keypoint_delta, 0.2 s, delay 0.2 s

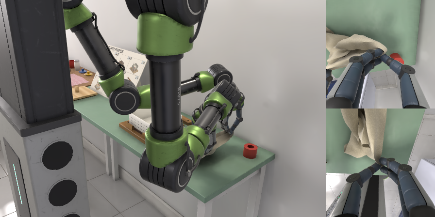R 144 543 913, 1 100 0, 76 -1 -65, 0, tips 0 -8 145, 12 5 147, -12 6 147. L 269 528 1049, 0 100 1, 92 0 38, 0, tips 0 8 145, 12 -4 147, -12 -4 147. Base. Camera 631, 0 39 92, 100 -1 0

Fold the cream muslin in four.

R489411476500500504496500500t500514493i500488494m500488494 L511424469499500501499500501t500486493i500512494m500512494 B500500500
